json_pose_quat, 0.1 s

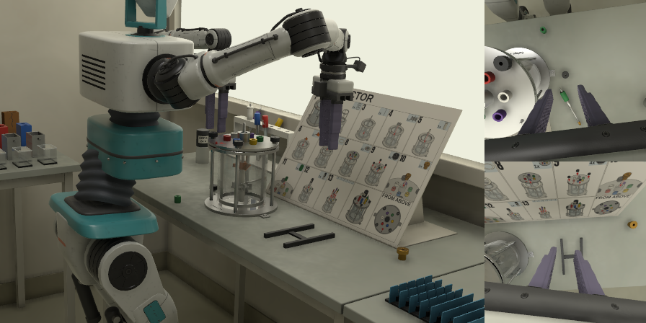R 459 -270 231, 0 0 -100, -14 -99 0, 35. L 364 151 201, 0 0 -100, -9 100 0, 50. Base. Camera -644 -1647 607, 51 83 -24, 86 -52 4
{"right": {"position": [0.459, -0.270, 0.231], "rotation": [0.001, 0.997, -0.071, 0.001], "gripper": 0.035}, "left": {"position": [0.364, 0.151, 0.201], "rotation": [0.001, 0.044, -0.999, 0.001], "gripper": 0.050}, "base": [0.000, 0.000, 0.000]}

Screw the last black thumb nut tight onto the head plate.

{"left": {"position": [0.364, 0.151, 0.168], "rotation": [-0.001, 0.195, -0.981, -0.003]}}
